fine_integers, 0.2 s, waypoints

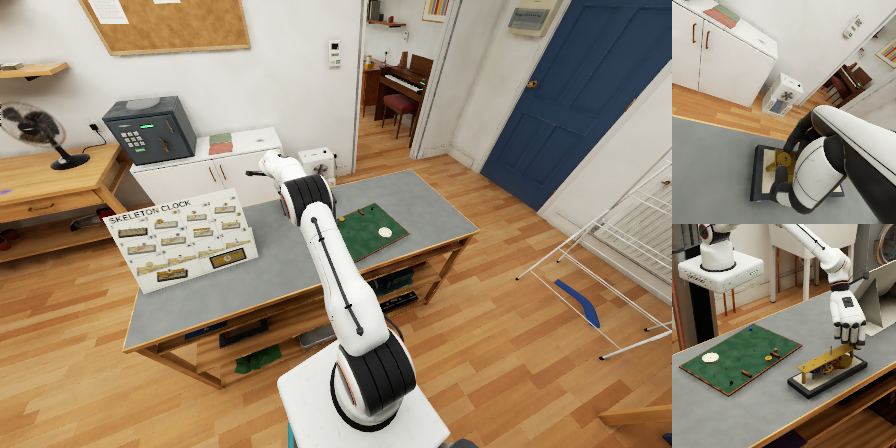R 892 -129 84, 0 0 -100, 82 -57 0, 13, tips 24 42 154, 24 91 157, 9 62 105, -14 57 93, -30 55 84. Camera 12 114 783, 60 -36 -72, -52 -86 0
89221,-12867,8374,27799,14618,59,1290,2405,4192,15446,2449,9057,15669,883,6168,10498,-1366,5698,9322,-3046,5542,8435

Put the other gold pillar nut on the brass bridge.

89254,-12810,9252,27796,14620,54,1809,2405,3792,15446,2449,9557,15669,842,6172,10426,-1367,5755,9421,-3030,5539,8393
